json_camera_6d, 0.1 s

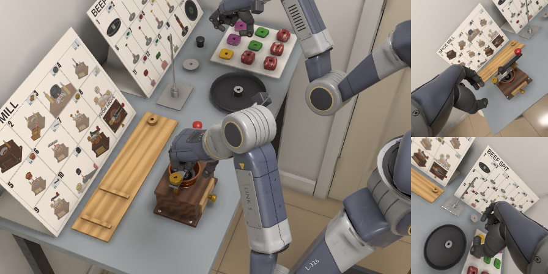R 70 -267 1405, 1 64 77, -93 -29 25, 22, tips 16 21 106, 17 73 108, 6 44 74, -10 40 66, -21 39 59. L -18 60 1075, 0 63 77, 84 42 -34, 27, tips 15 -26 125, 24 -68 126, 6 -68 125, -10 -40 66, -21 -39 60. Base. Camera 1127, -1 -64 -77
{"right": {"position": [0.070, -0.267, 1.405], "rotation": [-0.377, 0.716, -0.588, -0.926, -0.286, 0.245], "gripper": 0.022, "thumb": [0.016, 0.021, 0.106], "index": [0.017, 0.073, 0.108], "middle": [0.006, 0.044, 0.074], "ring": [-0.010, 0.040, 0.066], "little": [-0.021, 0.039, 0.059]}, "left": {"position": [-0.018, 0.060, 1.075], "rotation": [0.542, -0.651, 0.531, 0.840, 0.420, -0.343], "gripper": 0.027, "thumb": [0.015, -0.026, 0.125], "index": [0.024, -0.068, 0.126], "middle": [0.006, -0.068, 0.125], "ring": [-0.010, -0.040, 0.066], "little": [-0.021, -0.039, 0.060]}, "base": [0.000, 0.000, 0.000]}

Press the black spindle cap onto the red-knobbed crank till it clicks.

{"right": {"position": [0.070, -0.267, 1.405], "rotation": [-0.377, 0.716, -0.588, -0.926, -0.286, 0.246], "gripper": 0.023, "thumb": [0.016, 0.021, 0.106], "index": [0.018, 0.073, 0.108], "middle": [0.006, 0.043, 0.073], "ring": [-0.010, 0.040, 0.065], "little": [-0.021, 0.039, 0.059]}, "left": {"position": [-0.009, 0.075, 1.050], "rotation": [0.543, -0.649, 0.532, 0.839, 0.415, -0.350], "gripper": 0.027, "thumb": [0.014, -0.027, 0.125], "index": [0.023, -0.069, 0.126], "middle": [0.006, -0.068, 0.125], "ring": [-0.010, -0.040, 0.065], "little": [-0.021, -0.039, 0.060]}, "base": [0.000, 0.000, 0.000]}
